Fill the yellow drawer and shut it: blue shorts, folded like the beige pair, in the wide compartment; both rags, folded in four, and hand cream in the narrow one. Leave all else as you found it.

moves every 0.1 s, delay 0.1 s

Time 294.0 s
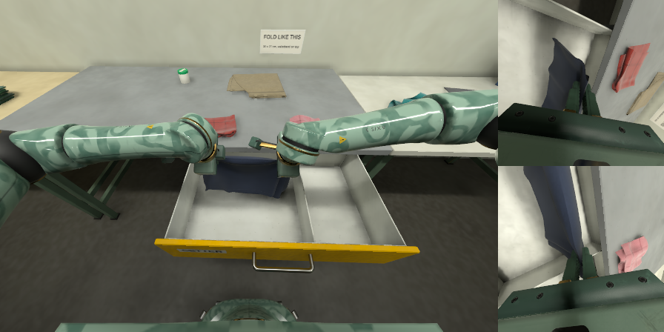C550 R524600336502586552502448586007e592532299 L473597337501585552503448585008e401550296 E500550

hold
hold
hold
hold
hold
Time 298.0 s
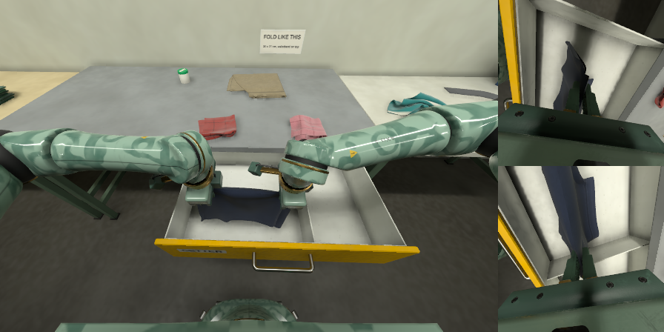C550 R523606310501597525503475597007e593536298 L472603311500597526502474597008e399549295 E500550

R500496508503500500500 L500496508502500500500
R500493516505500500500 L500493516505500500500
R500491520506500500500 L500492520506500500500
R501492520506500500500 L500492520506500499500
R501494519505500500500 L500495519505500499500
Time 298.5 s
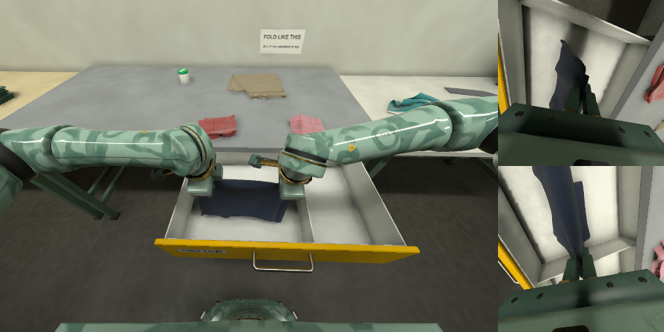C550 R523603317501595532503468595007e593534298 L472601318501595532503468595008e399548295 E500550

R500497519504500500500 L500498519504500500500
R500499520504500500500 L501499519504500500500
R501499520504500500500 L500499519504500500500
R501498519504500500500 L500498519503500500500
R501498519504500500500 L500498519503500500500
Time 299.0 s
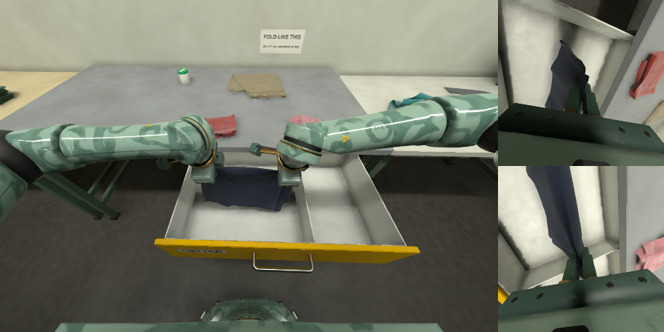C550 R524602328501592539503461592007e592533298 L472600329501592539502461592008e400549295 E500550

R500498519504500500500 L500499519504500500500
R500498517503500500500 L500499518504500500500
R501498510502500500500 L500498511
R501499503
L500499499
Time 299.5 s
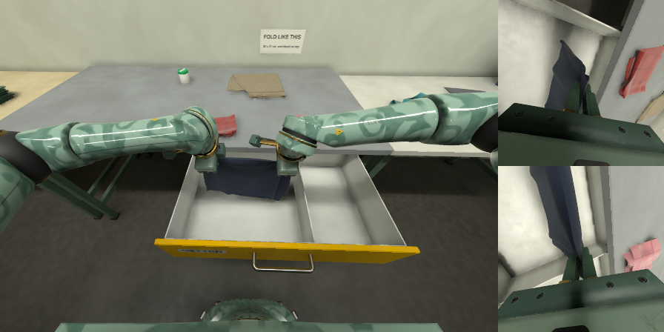C550 R524602336501590543503457590007e592534299 L473600338501590543502457590008e402550296 E500550

hold
hold
hold
hold
hold
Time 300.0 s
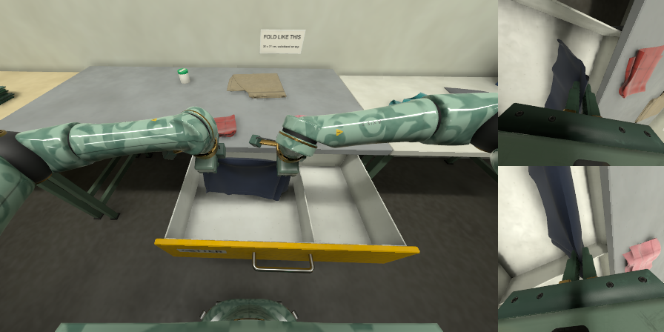C550 R524602336501590543503457590007e592534299 L473600338501590543502457590008e402550296 E500550

R500499500
hold
hold
hold
hold
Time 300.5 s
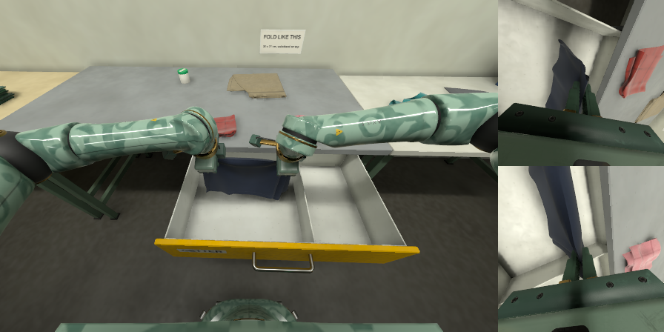C550 R524602336501590543503457590007e592534299 L473600338501590543502457590008e402550296 E500550

hold
hold
hold
hold
hold
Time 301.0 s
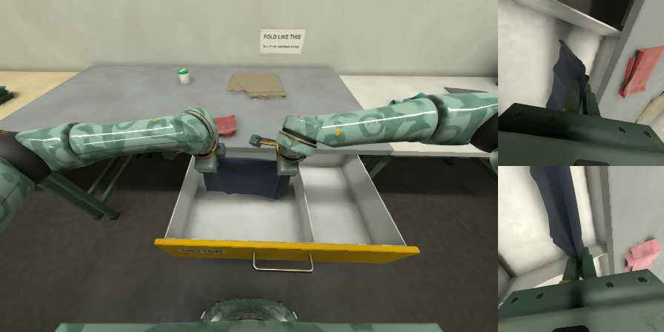C550 R524602336501590543503457590007e592534299 L473600338501590543502457590008e402550296 E500550

hold
hold
hold
hold
hold
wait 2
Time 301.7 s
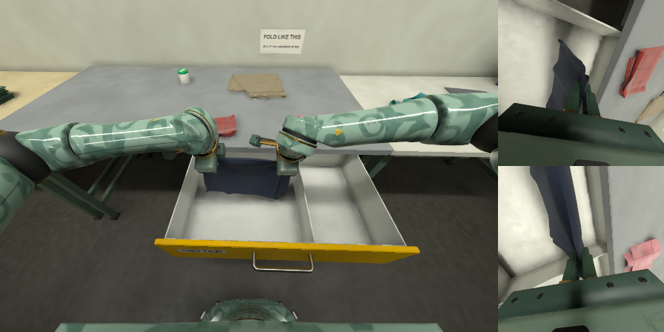C550 R524602336501590543503457590007e592534299 L473600338501590543502457590008e402550296 E500550

hold
R500498509502500500500 L500498509502500500500
R501497518503500499500 L500498519504500500500
R501497522504500499500 L500498522504500500500
R500497522504500500500 L499498521504500500500
R500499520504500500500 L499498520505500500500
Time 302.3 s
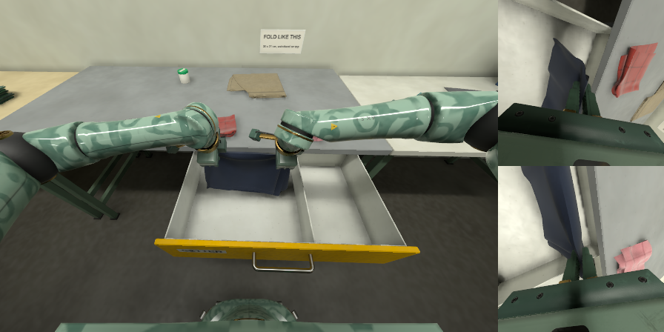C550 R524601344502588547502453588007e590534299 L473599345501589546502454589008e403551296 E500550

R501500518504500500500 L500499518505500500500
R501500517504500500500 L500501517504500500500
R501501515504500500500 L500502515504500500500
R500508510503500500500 L499508510
R500515503 L499514504
